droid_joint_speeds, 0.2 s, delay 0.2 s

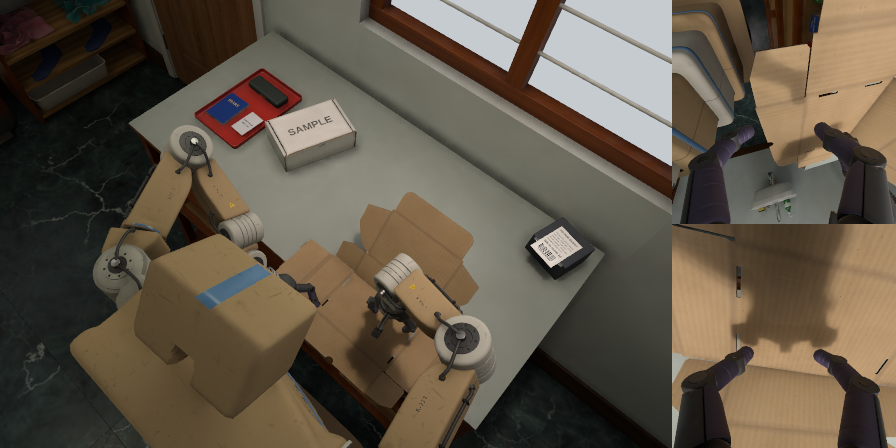R joints 97 -1 -113 82 -66 3 76, 417 -62 36, 11 2 -99, -13 99 0, 70, tips 0 -44 146, 0 43 146. L joints 95 35 -123 138 -33 -33 -13, 274 98 49, 19 -50 -85, 97 -3 24, 70, tips 0 44 146, 0 -43 147. Torso joints 498. Base. Camera -29 -242 1227, 40 33 -85, 67 -74 2

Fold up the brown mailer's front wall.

[-0.07, -0.03, -0.04, -0.09, 0.04, -0.02, -0.04, 0.45, 0.000, 0.000, 0.000, 0.000, 0.000, 0.000, -0.64, 0.03, 0.04, -0.32, 0.57, -0.34, -0.98, 0.44, 0.000, 0.000, 0.000, 0.000, 0.000, 0.000, 0.000, 0.000, 0.000, 0.00]
